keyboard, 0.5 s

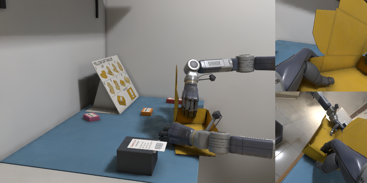R 260 392 1316, -5 100 1, -11 0 -99, 25, tips 15 28 124, 21 68 124, 4 68 125, -12 68 121, -27 75 109. L 147 409 1104, -15 50 86, 90 42 -8, 37, tips 29 2 124, 22 -52 126, 5 -48 112, -12 -85 122, -27 -87 109. Base. Camera 1253, 0 21 98, 100 -1 0

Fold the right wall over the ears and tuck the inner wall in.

R> r42 w6 z18 thumb 0 -2 0 index 0 1 1 middle 0 6 1 ring -1 2 1 little 0 -2 0 L> x15
